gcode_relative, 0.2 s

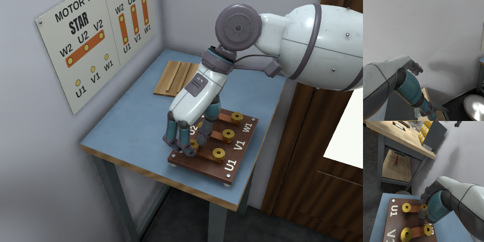R 698 -290 60, 0 0 -100, 48 88 0, 15, tips 23 42 152, 33 76 154, 8 79 155. L 825 151 330, 0 0 -100, -100 0 0, 119, tips 21 13 152, 30 -130 154, 6 -130 154. Base. Camera 518 105 570, 33 -62 -71, -90 -43 -4

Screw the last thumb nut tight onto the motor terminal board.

T1 G91 G1 X0.4 Y0.3 Z0.0 A0.1 B0.1 C-8.7 S0.4
